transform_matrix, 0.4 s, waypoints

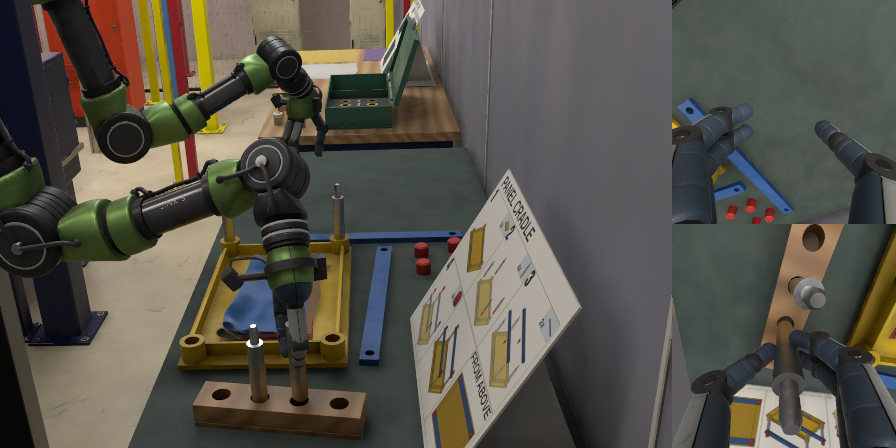R 546 -300 116, 1 0 -100, -27 96 -1, 12, tips 0 -15 145, 12 14 147, -12 15 146. L 490 456 132, 0 0 -100, 56 83 -1, 60, tips 0 39 145, 12 -38 146, -12 -38 147. Base. Camera 671 -1145 668, -7 91 -40, 100 6 -4
right matrix: -0.964 -0.267 0.005 0.546 -0.267 0.964 -0.004 -0.300 -0.004 -0.005 -1.000 0.116; gripper: 0.012; thumb: 0.000 -0.015 0.145; index: 0.012 0.014 0.147; middle: -0.012 0.015 0.146
left matrix: -0.826 0.564 -0.003 0.490 0.564 0.826 -0.004 0.456 0.000 -0.005 -1.000 0.132; gripper: 0.060; thumb: 0.000 0.039 0.145; index: 0.012 -0.038 0.146; middle: -0.012 -0.038 0.147
base: 0.000 0.000 0.000

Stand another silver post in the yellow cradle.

right matrix: -0.959 -0.285 0.003 0.549 -0.285 0.959 -0.004 -0.287 -0.002 -0.005 -1.000 0.142; gripper: 0.000; thumb: 0.000 0.000 0.139; index: 0.012 0.001 0.142; middle: -0.012 0.003 0.141
left gripper: 0.061; thumb: 0.000 0.040 0.146; index: 0.012 -0.039 0.146; middle: -0.012 -0.039 0.147
